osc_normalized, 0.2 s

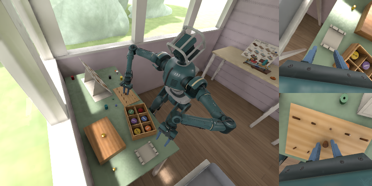R 415 -252 29, 17 11 -98, 53 -85 0, 33. L 468 370 159, 37 11 -92, 30 -95 1, 56. Base. Camera 833 576 949, -41 -58 -70, -85 52 8

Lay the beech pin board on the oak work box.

[-0.001, 0.000, -0.025, 0.000, 0.000, 0.000, 0.39, 0.000, 0.000, 0.000, 0.000, 0.000, 0.000, -0.02, 0.000, 0.000, 0.000]
